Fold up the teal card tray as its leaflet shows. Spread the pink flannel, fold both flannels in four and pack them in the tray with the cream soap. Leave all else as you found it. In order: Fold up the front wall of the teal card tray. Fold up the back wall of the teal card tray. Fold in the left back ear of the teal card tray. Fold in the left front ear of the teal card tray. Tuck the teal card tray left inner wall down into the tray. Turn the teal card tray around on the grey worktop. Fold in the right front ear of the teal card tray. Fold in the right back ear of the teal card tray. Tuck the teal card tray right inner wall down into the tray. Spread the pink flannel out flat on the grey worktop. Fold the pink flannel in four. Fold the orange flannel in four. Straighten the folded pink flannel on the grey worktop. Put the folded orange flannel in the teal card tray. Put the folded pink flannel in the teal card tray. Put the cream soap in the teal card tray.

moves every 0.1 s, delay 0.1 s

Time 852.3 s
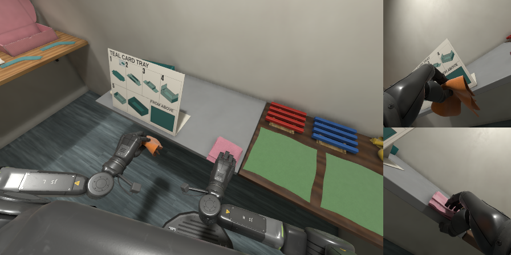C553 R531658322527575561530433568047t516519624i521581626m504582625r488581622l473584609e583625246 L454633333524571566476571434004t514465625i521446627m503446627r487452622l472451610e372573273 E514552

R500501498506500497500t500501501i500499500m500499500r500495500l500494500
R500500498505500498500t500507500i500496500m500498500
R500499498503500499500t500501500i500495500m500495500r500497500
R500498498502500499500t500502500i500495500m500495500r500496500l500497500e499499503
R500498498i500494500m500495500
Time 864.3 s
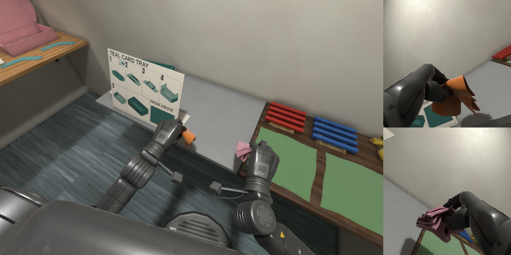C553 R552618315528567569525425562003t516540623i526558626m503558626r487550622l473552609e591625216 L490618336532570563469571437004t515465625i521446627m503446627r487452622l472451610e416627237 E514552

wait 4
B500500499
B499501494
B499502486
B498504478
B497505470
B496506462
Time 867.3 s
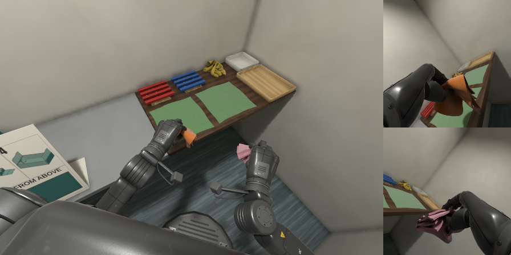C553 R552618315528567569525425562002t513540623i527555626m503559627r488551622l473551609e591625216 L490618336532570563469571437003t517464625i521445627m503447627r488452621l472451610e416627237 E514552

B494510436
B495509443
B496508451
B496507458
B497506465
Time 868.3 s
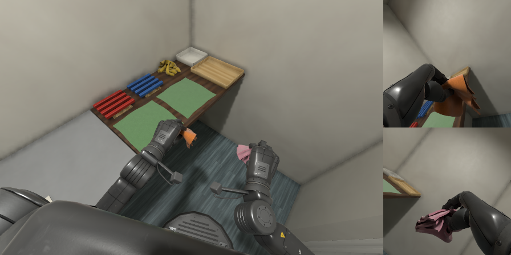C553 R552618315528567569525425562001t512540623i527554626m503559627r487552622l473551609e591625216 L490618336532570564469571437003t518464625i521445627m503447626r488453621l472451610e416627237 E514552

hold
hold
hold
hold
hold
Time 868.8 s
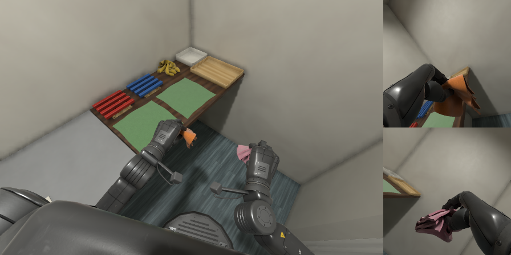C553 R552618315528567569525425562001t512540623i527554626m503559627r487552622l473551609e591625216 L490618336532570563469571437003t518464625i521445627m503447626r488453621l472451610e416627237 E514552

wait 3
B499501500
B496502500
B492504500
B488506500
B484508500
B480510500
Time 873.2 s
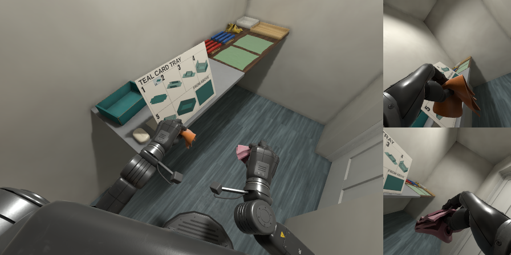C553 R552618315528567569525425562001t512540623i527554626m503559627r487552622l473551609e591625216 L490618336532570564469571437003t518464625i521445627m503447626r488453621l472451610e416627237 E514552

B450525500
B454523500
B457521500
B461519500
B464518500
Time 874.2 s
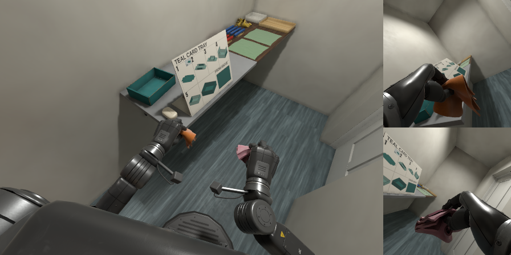C553 R552618315528566569525425562001t512540623i527554626m503559627r487552622l473551609e592625217 L491618336532570564469571437003t518464625i521445627m503447626r488453621l472451610e417627237 E514552

B487507500
B491505500
B494503500
hold
hold
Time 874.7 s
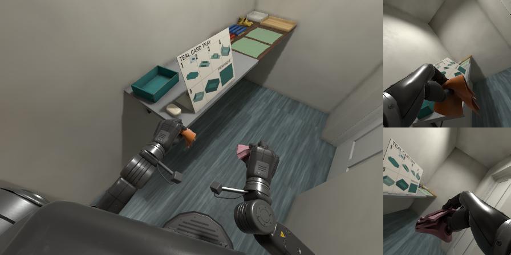C553 R552618315528567569525425562001t512540623i527554626m503559627r487552622l473551609e591625217 L490618336532570563469571437003t518464625i521445627m503447626r488453621l472451610e416627237 E514552

hold
hold
hold
hold
B502504500
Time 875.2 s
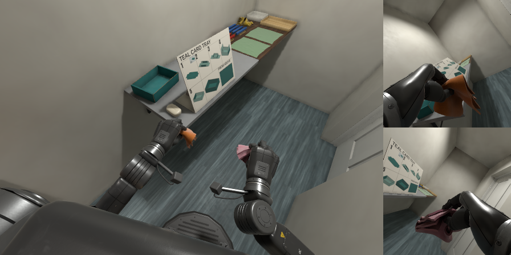C553 R552618315528567569525425562001t512540623i527554626m503559627r487552622l473551609e591625216 L490618336532570563469571437003t518464625i521445627m503447626r488453621l472451610e416627237 E514552

B505511500
B509520500
B513528501
B517536501
B521543501
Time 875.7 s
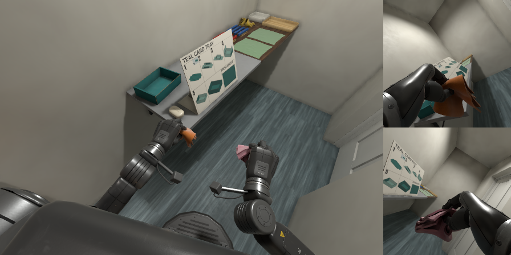C553 R551618316527567569525425562001t512540623i527554626m503559627r487552622l473551609e589625217 L490618336532570564469571437003t518464625i521445627m503447626r488453621l472451610e415627238 E514552

B524550501
B526555501
B528560501
B530564501
B531567502
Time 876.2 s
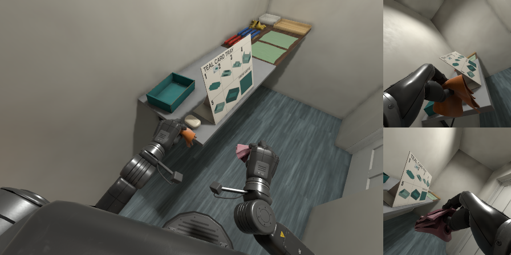C553 R552618315527567569525425562001t512540623i527554626m503559627r487552622l473551609e590625217 L490618336532570564469571437003t518464625i521445627m503447626r488453621l472451610e415627237 E514552

B532568502
B531566501
B531565501
B529562501
B528560501
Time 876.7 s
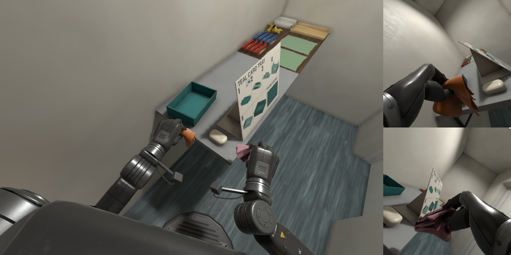C553 R552618315528567569525425562001t512540623i527554626m503559627r487552622l473551609e591625215 L490618336532571563469571437003t518464625i521445627m503447626r488453621l472451610e417627236 E514552

B526555501
B523549501
B520543501
B517535501
B513527501
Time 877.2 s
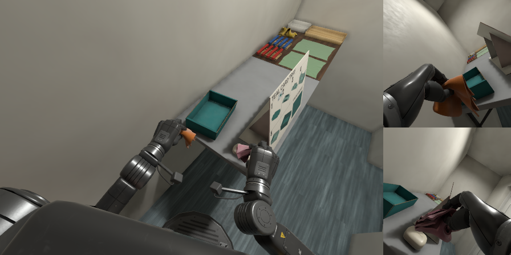C553 R552618315528567569525425562001t512540623i527554626m503559627r487552622l473551609e592625215 L491618335532571563469571437003t518464625i521445627m503447626r488453621l472451610e417627236 E514552

B509518500
B504510500
hold
hold
hold
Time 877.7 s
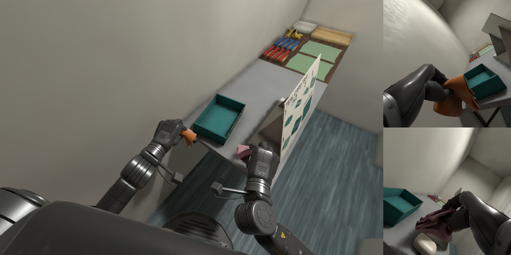C553 R553618315528567569525425562001t512540623i527554626m503559627r487552622l473551609e592625215 L491618335532571563469571437003t518464625i521445627m503447626r488453621l472451610e417627236 E514552

hold
hold
hold
hold
hold
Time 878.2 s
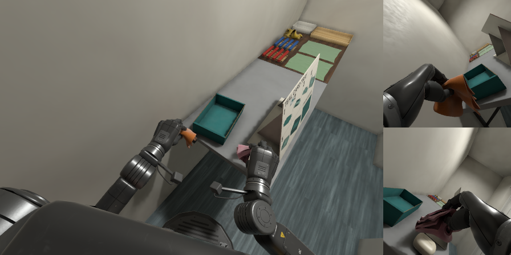C553 R552618315528567569525425562001t512540623i527554626m503559627r487552622l473551609e591625216 L490618336532570563469571437003t518464625i521445627m503447626r488453621l472451610e416627237 E514552

hold
hold
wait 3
L507496504
L514493507
L523488512500501500500
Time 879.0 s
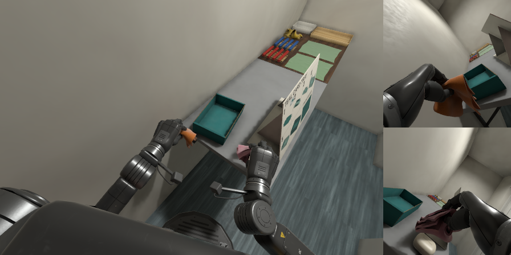C553 R552618315528567569525425562001t512540623i527554626m503559627r487552622l473551609e591625216 L491618336532570563469571437003t518464625i521445627m503447626r488453621l472451610e417627237 E514552

L528486516
L531484519
L531485520501501500500
L530487521e525504535
L529490522501502500500e516500539
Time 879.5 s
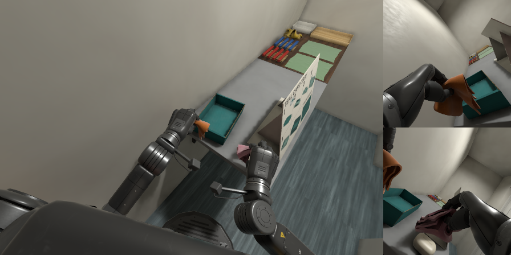C553 R552618315528567569525425562001t512540623i527554626m503559627r487552622l473551609e591625216 L504611343532570564468571437003t518464625i521445627m503447626r488453621l472451610e430632251 E514552

L527493525e512497541
L524497527e508494541
L523499528500501499500e510494536
L523500529e509492535
L524499529501501499500e510490534
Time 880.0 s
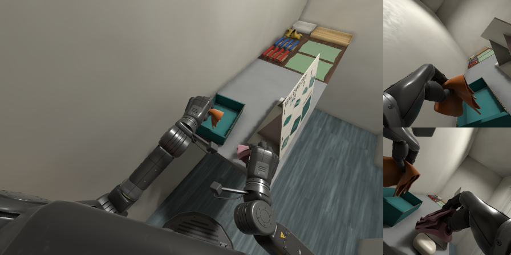C553 R552618315528567569525425562001t512540623i527554626m503559627r487552622l473551609e591625216 L517609355533570564467572439003t518464625i521445627m503447626r488453621l472451610e436631270 E514552

L523499531e508487536
L522500531501501500500e508486535
L522500532e508484535
L522499531501502499500e509483533
L522499532e514485528
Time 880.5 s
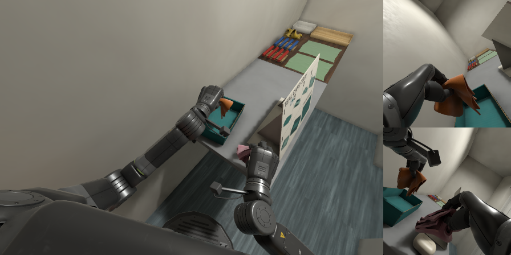C553 R552618315528567569525425562001t512540623i527554626m503559627r487552622l473551609e591625216 L528609370535569564467573440003t518464625i521445627m503447626r488453621l472451610e441624287 E514552

L521499531e519487522
L521499531501501499500e523488519
L521499530
L521500530
L521499531501500499500
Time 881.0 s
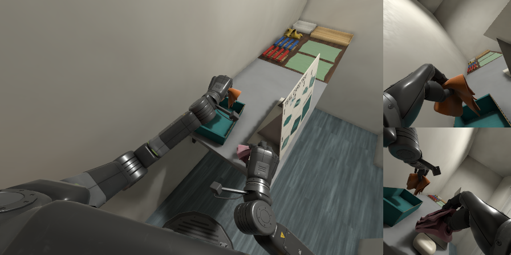C553 R552618315528567569525426562001t512540623i527554626m503559627r487552622l473551609e590625216 L539609385537567564467574441003t518464625i521445627m503447626r488453621l472451610e450617298 E514552

L520501532
L519502531502500499500
L519502532e527478515
L519503531502500499500e526474517
L518503531e526471517
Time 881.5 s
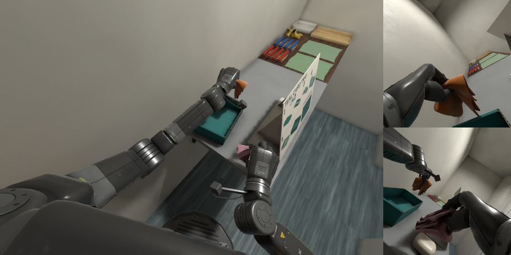C553 R552618315528567569525426562001t512540623i527554626m503559627r487552622l473551609e590625215 L549610401537566565467575443003t518464625i521445627m503447626r488453621l472451610e464609305 E514552

L515503525e525474512
L510501518e521479508
L505500509e512488503
L501500503e506496501
Le501500500
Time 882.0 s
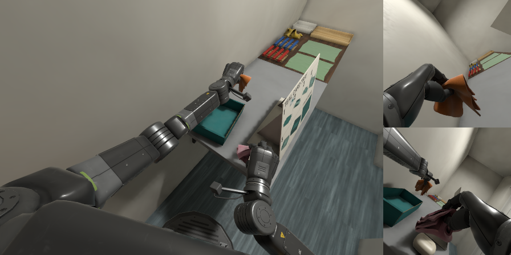C553 R552618315528567569525426562001t512540623i527554626m503559627r487552622l473551609e590625215 L555611412538565566468576444003t518464625i521445627m503447626r488453621l472451610e474598311 E514552

hold
hold
hold
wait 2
L498498499
hold
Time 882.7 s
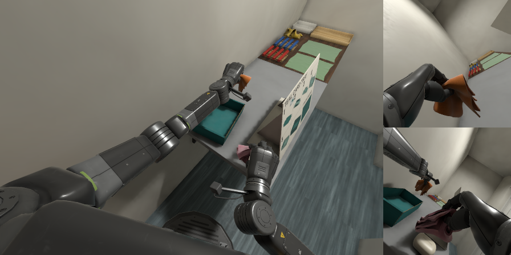C553 R552618315528567569525426562001t512540623i527554626m503559627r487552622l473551609e590625215 L555611412538565566468576443003t518464625i521445627m503447626r488453621l472451610e475598311 E514552

L498498499
hold
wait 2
L498503500
L498507500500501500500e499501500
L497512499e497501501
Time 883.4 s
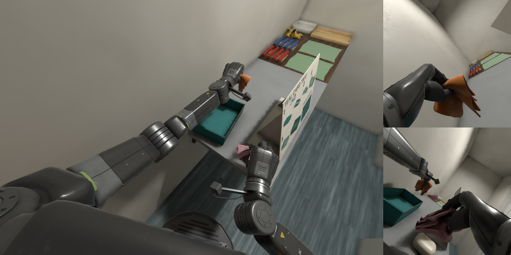C553 R552618315528567569525426562001t512540623i527554626m503559627r487552622l473551609e590625215 L555611412538565566468576444003t518464625i521445627m503447626r488453621l472451610e474598311 E514552

L496514499e496501501
L495515499500501500500e497502500
L495516498499501500500e496503500
L495515496499501501500e494503500
L495515495e492502501
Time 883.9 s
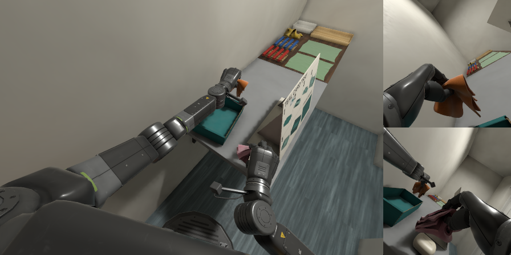C553 R552618315528567569525426562001t512540623i527554626m503559627r487552622l473551609e590625215 L554618412539565565467576444003t518464625i521445627m503447626r488453621l472451610e473599311 E514552

L495513493499500501500e489503502
L493513492498500501500e486504502
L493512490e484504502
L492511489498500501500e484505501
L492511488498501501500
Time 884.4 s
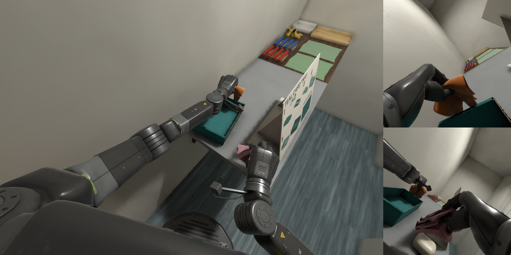C553 R552618315528567569525426562001t512540623i527554626m503559627r487552622l473551609e590625215 L551626408537567564465574442003t518464625i521445627m503447626r488453621l472451610e467601311 E514552

L492511488497501501500
L492510488498500501500
L492508488498500501500
L491508487498500501500
L491508487498500501500
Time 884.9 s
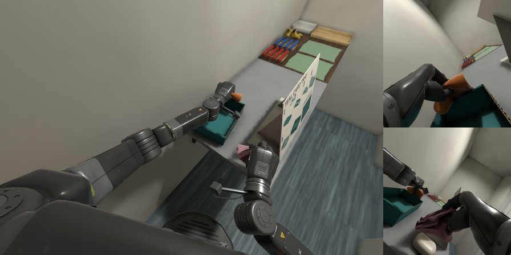C553 R552618315528567569525426562001t512540623i527554626m503559627r487552622l473551609e590625215 L548632403537570561464571440003t518464625i521445627m503447626r488453621l472451610e460604310 E514552

L491508486498500502500
L491507486498500502500
L491507486498500501500
L492507486498501501500
L491507487497500501500
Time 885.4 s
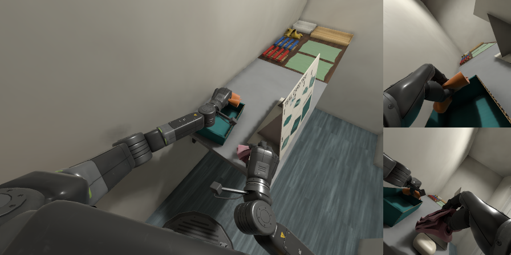C553 R552618315528567569525426562001t512540623i527554626m503559627r487552622l473551609e590625215 L544636396535573559463568437003t518464625i521445627m503447626r488453621l472451610e453608309 E514552

L491506487497500502500
L491507487497500502500
L492507487497501502500
L493506489497500501500
L495503492498500501500
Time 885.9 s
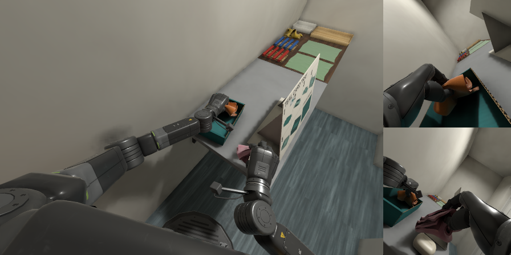C553 R552618315528567569525426562001t512540623i527554626m503559627r487552622l473551609e591625215 L539640389533577555461564434003t518464625i521445627m503447626r488453621l472451610e446610307 E514552

L497502495
hold
hold
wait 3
L500499501
hold
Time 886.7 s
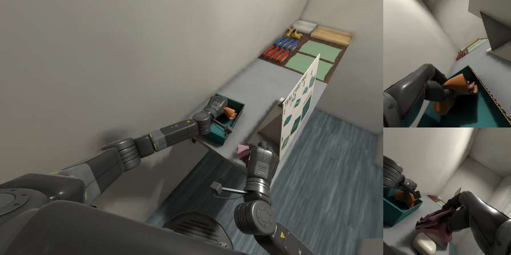C553 R552618315528567569525426562001t512540623i527554626m503559627r487552622l473551609e591625215 L538641387532578554460563433003t518464625i521445627m503447626r488453621l472451610e444610306 E514552

hold
L500499500
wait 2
Le503505495
Le507513487
Le512518480
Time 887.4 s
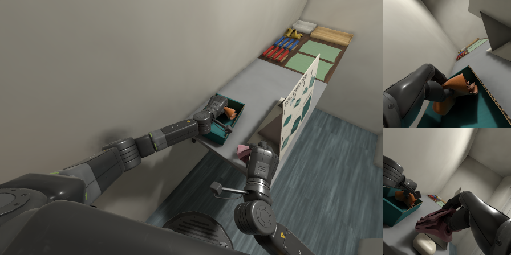C553 R552618315528567569525426562001t512540623i527554626m503559627r487552622l473551609e591625215 L538641388532578554460563433003t518464625i521445627m503447626r488453621l472451610e445611306 E514552

Le514518478
Le516516478
Le517515479
Le518513479
Le519511480
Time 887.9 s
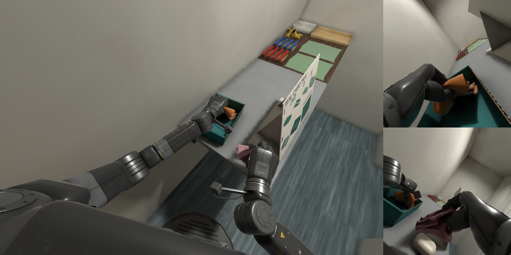C553 R552618315528567569525425562001t512540623i527554626m503559627r487552622l473551609e590625216 L538641387532578554460563433003t518464625i521445627m503447626r488453621l472451610e452619296 E514552

Le518508482
hold
hold
hold
hold
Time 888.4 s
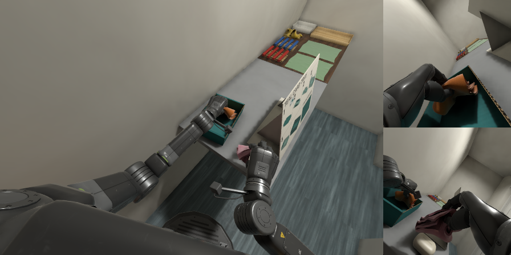C553 R552618315528567569525425562001t512540623i527554626m503559627r487552622l473551609e590625216 L538641387532578554460563433003t518464625i521445627m503447626r488453621l472451610e458622290 E514552

L498501499
L497503497499500501500
L496506495497500502500
L496507494496500502500
L495509494496500502500
L496510494496500502500
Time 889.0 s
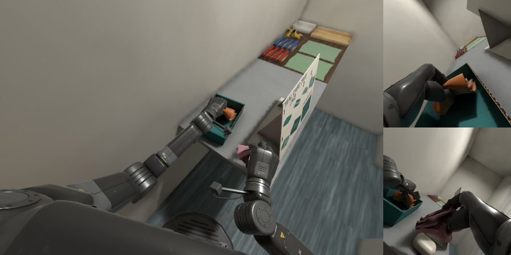C553 R552618315528567569525425562001t512540623i527554626m503559627r487552622l473551609e590625216 L537643386531580552459560431003t518464625i521445627m503447626r488453621l472451610e456622290 E514552

L496510495495500503500
L496510496494500503500
L496510497494500504500
L497510497494500504500
L498508498495500503500m502512494
